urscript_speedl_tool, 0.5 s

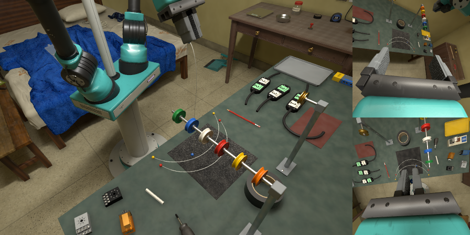R 22 202 467, 34 86 -38, -76 1 -65, 10. L -46 146 889, 33 46 -82, -81 -31 -50, 94. Camera 689, -4 70 71, 100 6 0

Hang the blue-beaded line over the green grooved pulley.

speedl(in_tool([0.000, 0.134, -0.001, -0.02, 0.01, 0.01]), a=5) # right
rq_move(234) # right
speedl(in_tool([0.000, 0.000, 0.000, 0.00, 0.00, 0.00]), a=5) # left
rq_move(0) # left
